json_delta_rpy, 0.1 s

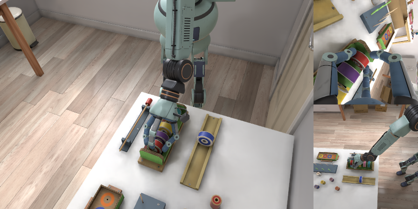R 720 -70 72, 74 -25 -62, 1 -92 39, 44, tips 0 -35 147, 17 10 143, -30 19 147. Camera 1127 25 757, -64 -12 -76, -11 99 -6

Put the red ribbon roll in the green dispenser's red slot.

{"arm": {"position": {"x": 1.1, "y": 0.2, "z": -1.4}, "rotation": {"roll": 0.4, "pitch": 1.1, "yaw": 0.0}, "grip": 0.34, "thumb": {"thumb_x": 0.0, "thumb_y": -3.1, "thumb_z": 0.5}, "index": {"index_x": 2.0, "index_y": 1.0, "index_z": 0.5}, "middle": {"middle_x": -3.3, "middle_y": 3.0, "middle_z": 0.5}}}
